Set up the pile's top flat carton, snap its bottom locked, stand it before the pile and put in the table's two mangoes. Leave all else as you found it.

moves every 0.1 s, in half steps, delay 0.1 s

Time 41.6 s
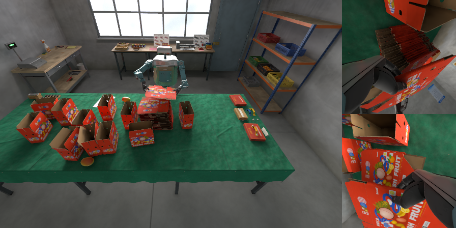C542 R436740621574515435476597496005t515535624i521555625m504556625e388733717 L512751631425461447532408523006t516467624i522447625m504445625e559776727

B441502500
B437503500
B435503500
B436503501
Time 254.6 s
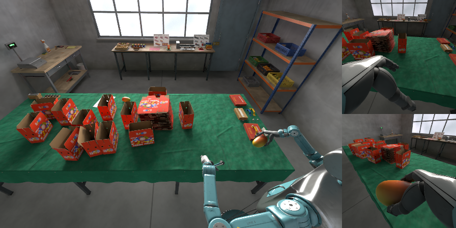C542 R688729418448578464454510588071t515510625i521597626m503595625e765727369 L578730372559578520548486413096t515512623i521394624m504394625e551681270

B466435511
B466436511
B466437510
B467438510
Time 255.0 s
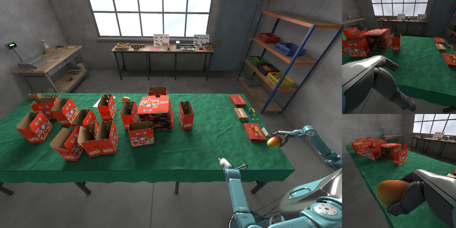C542 R717729417449578463451510587071t515510625i521597626m503595625e796727370 L608730367558578522551486415096t515512623i521394624m504394625e584681264

B468439510
B468441510
B469443510
B470445509
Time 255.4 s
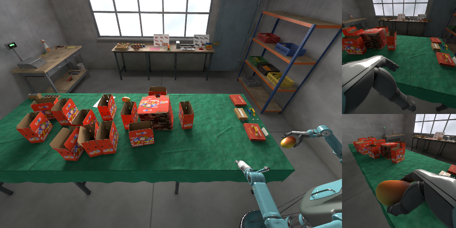C542 R744730416450578461449510585071t515510625i521597626m503595625e825727372 L637730364557578524554486417096t515512623i521394624m504394625e616681259

B472447509
B473449508
B474452508
B476455507
